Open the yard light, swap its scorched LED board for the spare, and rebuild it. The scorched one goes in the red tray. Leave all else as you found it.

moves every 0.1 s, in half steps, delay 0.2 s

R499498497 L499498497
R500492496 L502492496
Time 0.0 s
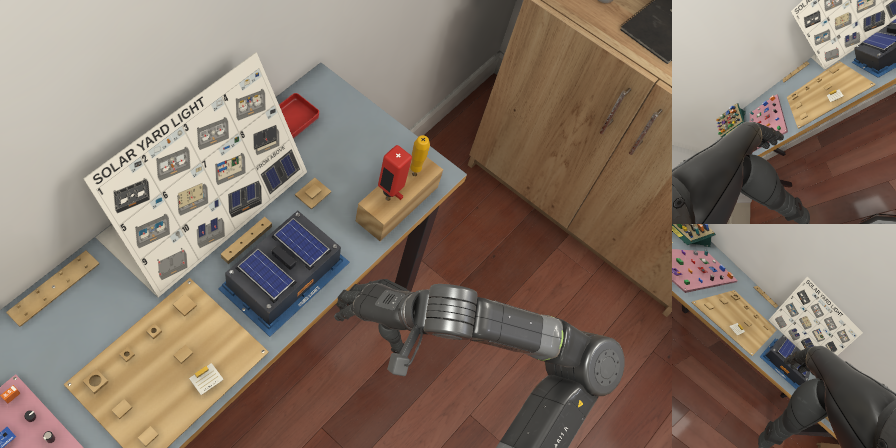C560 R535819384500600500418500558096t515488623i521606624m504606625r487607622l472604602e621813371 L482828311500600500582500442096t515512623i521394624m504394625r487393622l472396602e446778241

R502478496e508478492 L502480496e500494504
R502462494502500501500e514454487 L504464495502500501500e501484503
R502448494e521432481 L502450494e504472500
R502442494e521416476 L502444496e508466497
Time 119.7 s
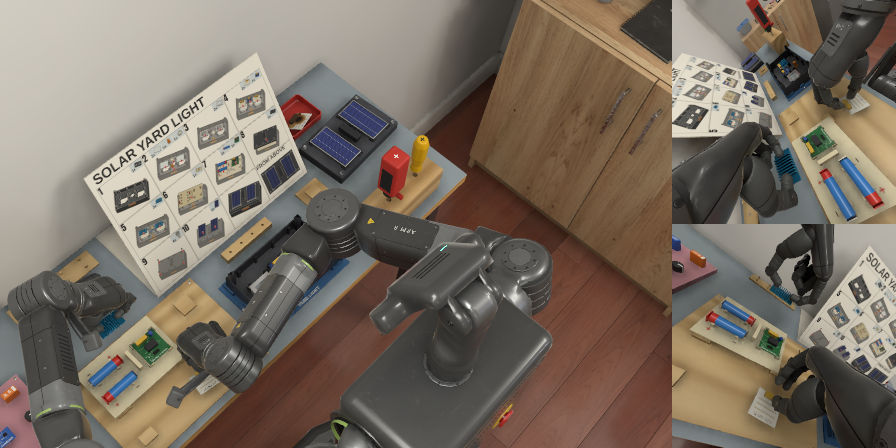C560 R461868386500600500438500578014t515533625i524561625m506561626r490540566l478539560e522814432 L421855399492599492433488427015t516474607i517434608m506455563r490457556l478459551e435798317

R503498503
hold
hold
R506512500e504522496
R507524498e511540494
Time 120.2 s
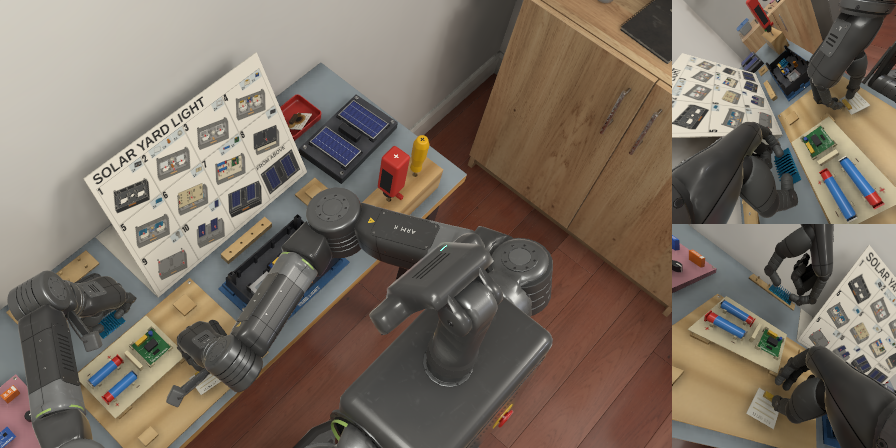C560 R461868387500600500438500578014t515533625i524561625m506561626r490540566l478539560e522814433 L421855399492599492433488427015t516474607i517434608m506455563r490457556l478459551e435798317

R507528498e511542488
R504522498e508530491
R503512500e504516493 Lt501494497i501506498
hold
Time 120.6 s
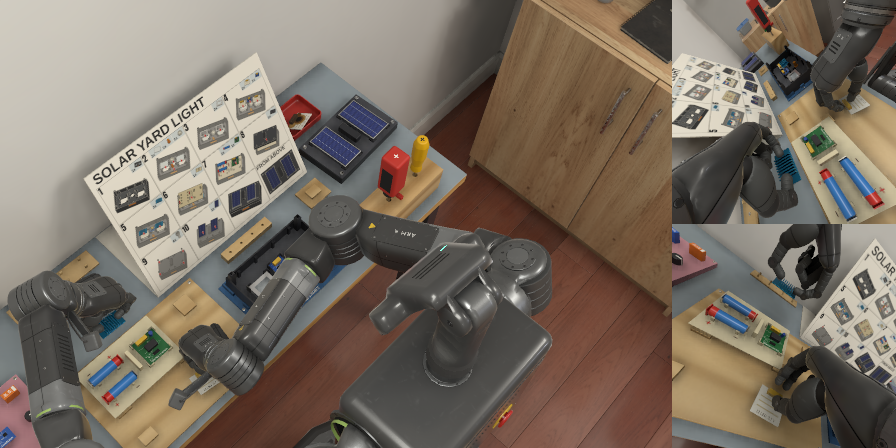C560 R462872387500600500438500578014t515533625i524561625m506561626r490540566l478539560e524821432 L421855399492599492433488427015t516474607i517434608m506455563r490457556l478459551e435798317

hold
hold
hold
Re490478502
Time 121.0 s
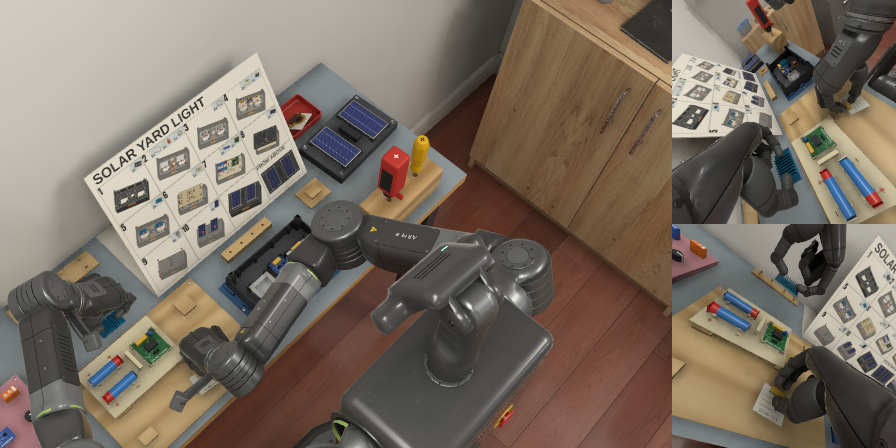C560 R462874386500600500438500578014t515533625i524561625m506561626r490540566l478539560e524822431 L422854399492599492433488427015t517474607i517434608m506455563r490457556l478459551e435798317

Re482454505
Re479442502
Re480438500
Rt501500499e481444493
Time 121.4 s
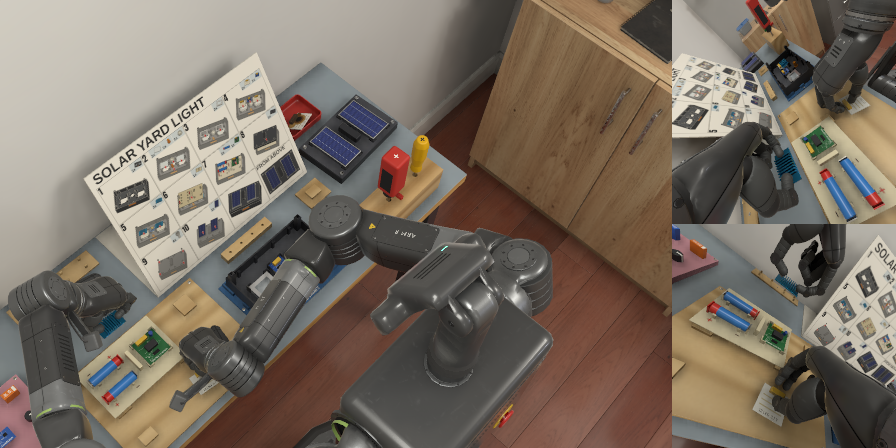C560 R462874386500600500438500578014t515533625i524561625m506561626r490540566l478539560e523818432 L422855399492599492433488427015t517474607i517434608m506455563r490457556l478459551e435798317

hold
hold
hold
hold
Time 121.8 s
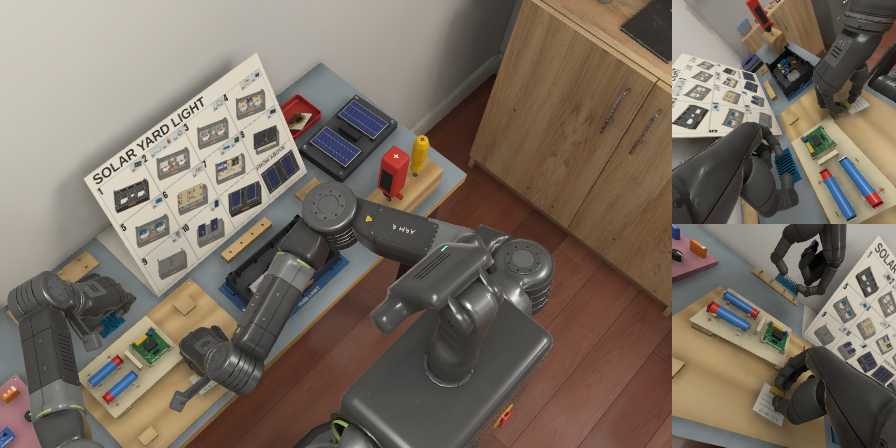C560 R462874386500600500438500578014t515533624i524561625m506561626r490540566l478539560e520808432 L421854399492599492433488427015t517474607i517434608m506455563r490457556l478459551e435798317

Rt500501501i500497500m500496500
Rt500503501i500495500m500494500
Ri500495500
Rt500505500i500495500m500494500
Rt500506500i500495500m500494500
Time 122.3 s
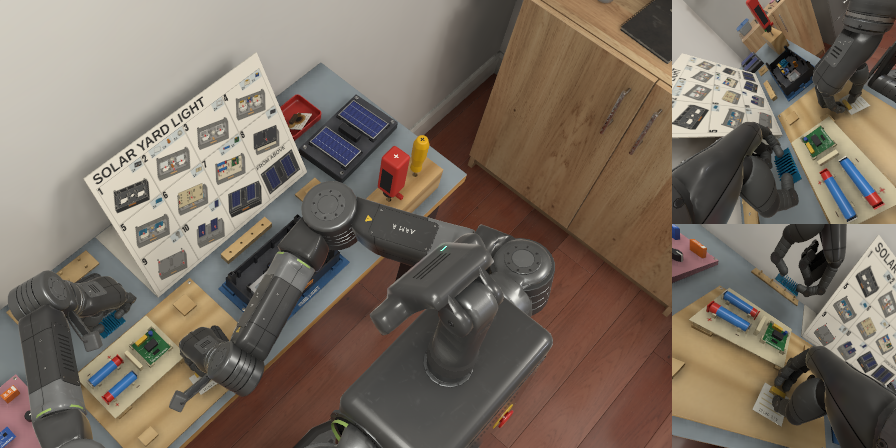C560 R462874386500600500438500578011t515533624i524559626m507558626r490540566l478539560e520807432 L422855399492599492433488427015t517474607i517434608m506455563r490457556l478459551e435798317

Rt500507500i500494500m500499500
Rt501504498i500498499m500497498
Rt501509497i499497498m499496497r500500498l501500498
Rt501510496m499495497r500500497
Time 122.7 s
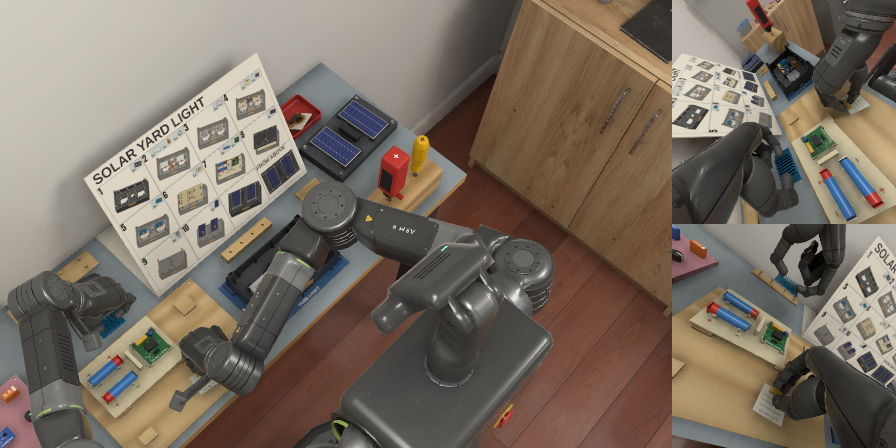C560 R462873386500600500438500578005t515534626i524554626m507554627r490540566l478539560e520807432 L421855399492599492433488427015t517474607i517434608m506455563r490457556l478459551e435798317

Rl501500497
R504500501r500500497l501500497 Lt500495497i501507497
R506492503r500500497
R507478510e503498508
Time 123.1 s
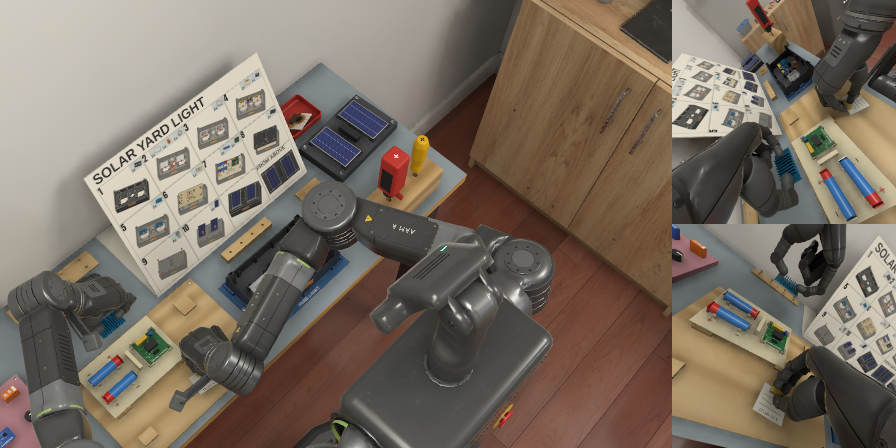C560 R462874386500600500438500578004t515535625i524554625m506554626r490540564l479539558e520807432 L421855399492599492433488427015t517474607i517434608m506455563r490457556l478459551e435798317

R515458522i499496498r500500497l500500498e515508525
R523442539e528518543
R534434560500498500500e538506561
R541436578500496500500t501508498i499496499r499501498l500501499
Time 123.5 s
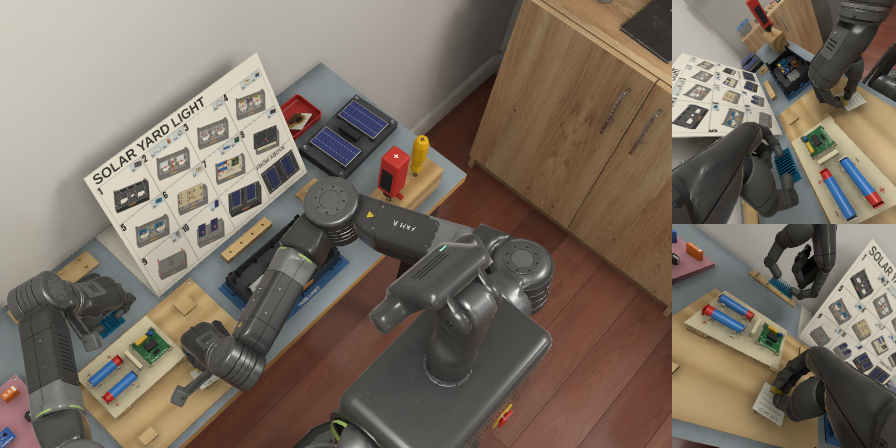C560 R463869389500600500438500578004t515535624i524555625m506554625r491540561l479539555e521808435 L421855399492599492433489427015t517474607i517434608m506455563r490457556l478459551e435798317

R547454592500494500500
R552474599500490500500
R555490602501488499500m500496499r500501499l500501499
R553496601500488500500
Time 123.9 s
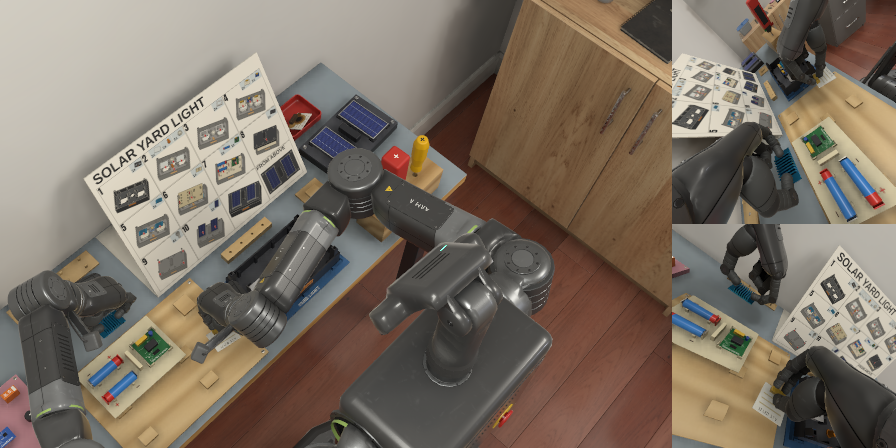C560 R471857404500600500436500577005t515535625i524555625m506554625r490540559l479540553e532806451 L421854399492599492433488427015t517474607i517434608m506455563r490457556l478459551e435798317

R550502595500488500500
R546510585500490500500
R534528560500492500500
R519544532
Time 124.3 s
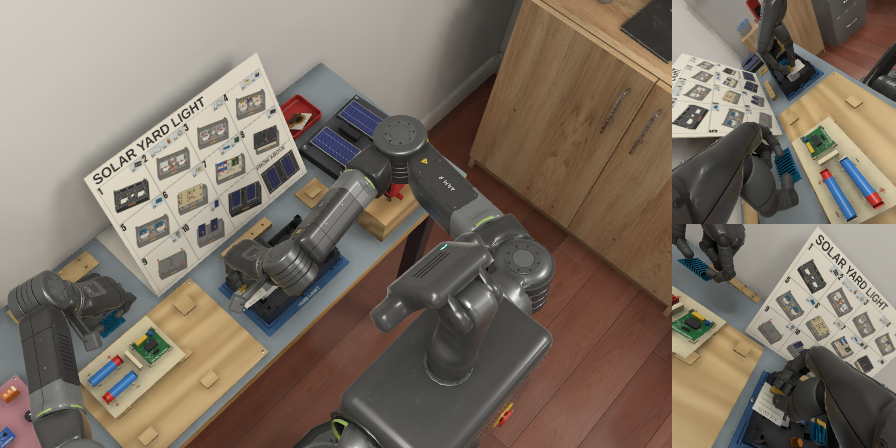C560 R482857425500600500429500571005t515535625i524555625m506554626r490541558l478541552e552805467 L422854399492599492433488427015t517474607i517434608m506455563r490457556l478459551e435798317

R509550511
R503542503
R503524500
hold
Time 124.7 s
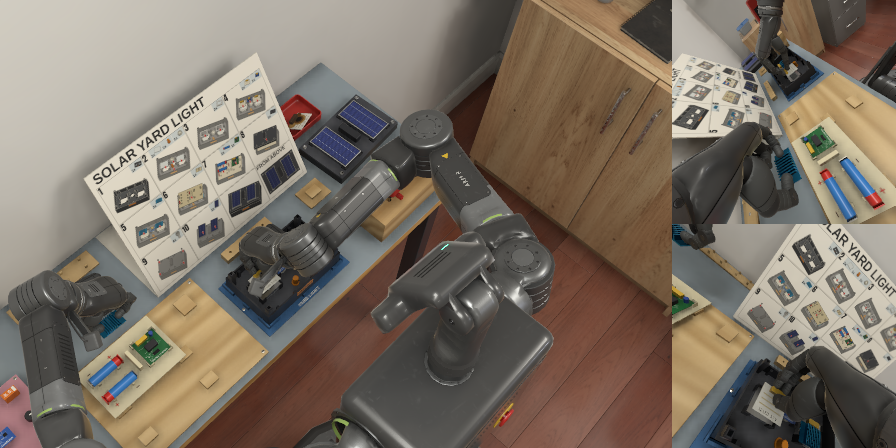C560 R486865434500600500427500568005t515535625i524555625m506554626r490541558l478541552e562808472 L422854399492599492433488427015t517474607i517434608m506455563r490457556l478459551e435798317

R503502500
hold
R503498500
hold
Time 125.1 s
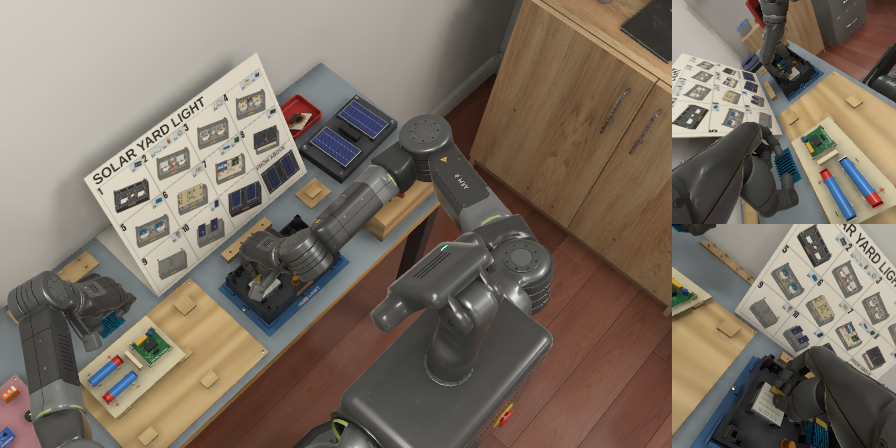C560 R486868434500600500427500568005t515535625i524555625m506554626r490541558l478541552e562810471 L421855399492599492433488427015t517474607i517434608m506455563r490457556l478459551e435798317

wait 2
R501498499504498496500
R499498499507496493500
R499504499506496494500
R501510499t500508498r500501499
